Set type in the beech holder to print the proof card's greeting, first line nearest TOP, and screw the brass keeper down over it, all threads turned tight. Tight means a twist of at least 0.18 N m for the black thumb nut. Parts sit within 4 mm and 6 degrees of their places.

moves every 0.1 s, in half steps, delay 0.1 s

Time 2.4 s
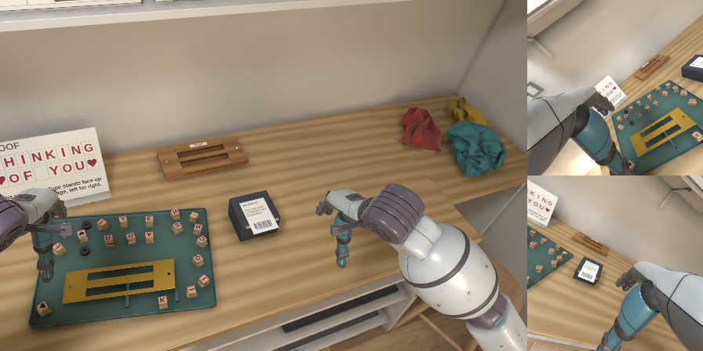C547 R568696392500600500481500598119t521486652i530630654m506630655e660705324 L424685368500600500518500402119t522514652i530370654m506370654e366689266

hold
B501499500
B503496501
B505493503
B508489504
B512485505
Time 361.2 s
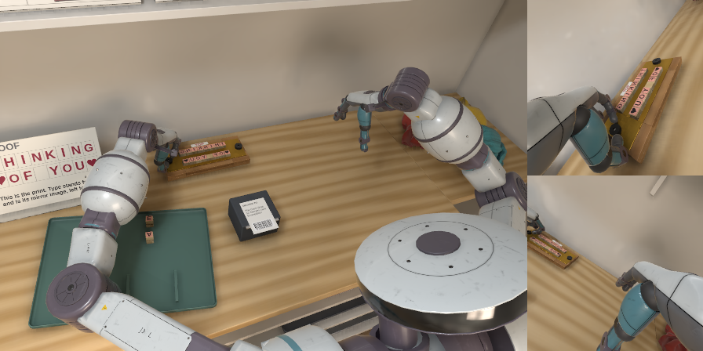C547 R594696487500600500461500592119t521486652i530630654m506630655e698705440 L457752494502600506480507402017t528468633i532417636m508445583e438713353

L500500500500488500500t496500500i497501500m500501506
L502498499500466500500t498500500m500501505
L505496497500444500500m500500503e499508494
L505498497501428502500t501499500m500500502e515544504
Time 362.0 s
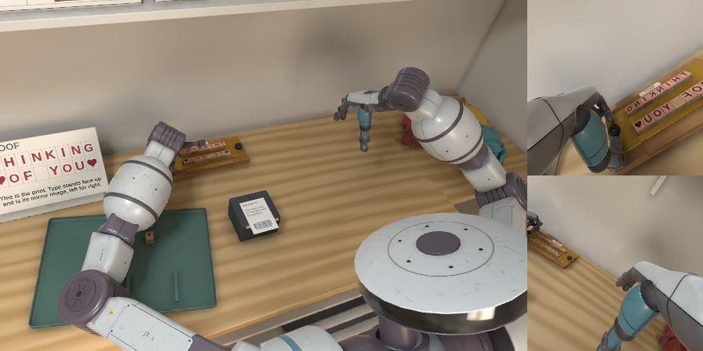C547 R594696487500600500461500592119t521486652i530630654m506630655e698705440 L458752493499600506545506411019t524469633i525414635m508446593e442722356

L502498499499424503500
L502500499499452503500
L500502500497478504500
L500504500t500497500i500504500
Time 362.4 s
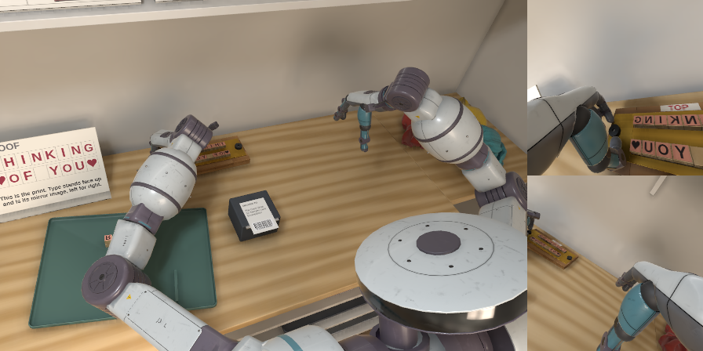C547 R594696487500600500461500592119t521486652i530630654m506630655e698705440 L458751493496600505584506446019t524469633i525414635m508446593e450724367

L500502500t500493500i501507500
Lt500490500i501510500
Lt500491500i501507500
Lt500503500i499500500
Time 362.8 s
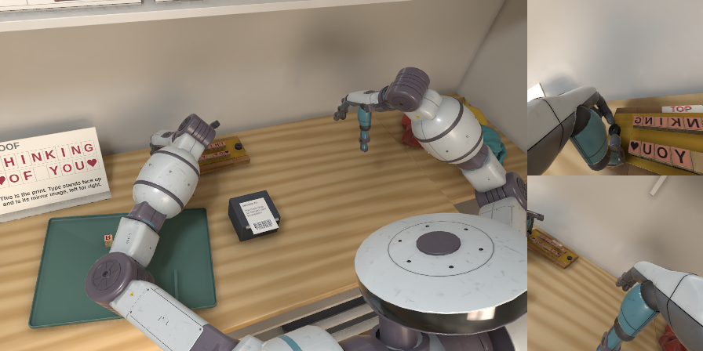C547 R594696487500600500461500592119t521486652i530630654m506630655e698705440 L458752493495600504585506448010t524464633i526420635m508446593e451724368

Lt501498497i501506496m500500498
Lt502490494i503514493m500501496
Lt502484492i504518491
Li503515492m500500496
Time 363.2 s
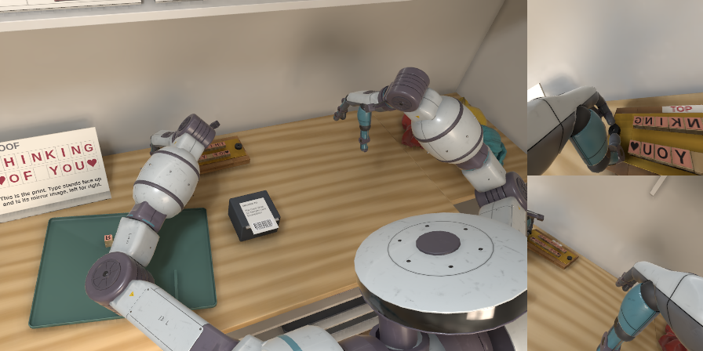C547 R594696487500600500461500592119t521486652i530630654m506630655e698705440 L458752493495600503585506448009t525463632i527423634m508446591e451724368

Lt502481492i503518491m500500496
Lt501482492m500500496
Lt501482492m500500496
Lm500500496
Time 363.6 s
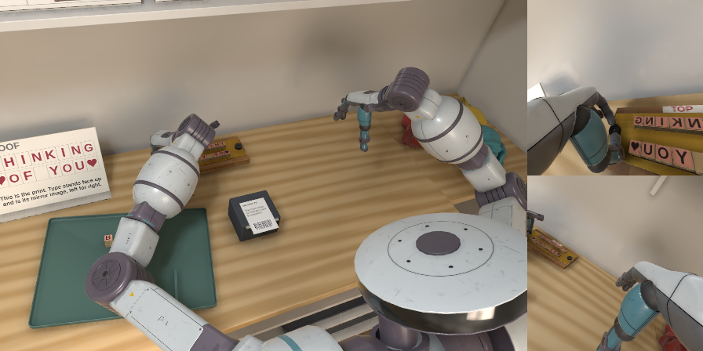C547 R594696487500600500461500592119t521486652i530630654m506630655e698705440 L457752493495600503585506448008t525463633i528423635m508446586e451724368

L501502502500508500500
L501502502500518500500m500500497
L500502500500532500500e477494471
L500502500500546500500m500499498
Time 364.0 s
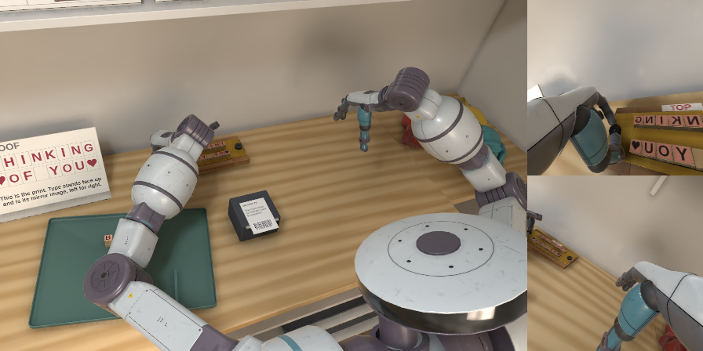C547 R594696487500600500461500592119t521486652i530630654m506630655e698705440 L457752493495600504583506444008t526463633i528423635m508446582e450724367

L500502500500546500500
L500502500502538499500m500498498
L501502502502524499500
hold
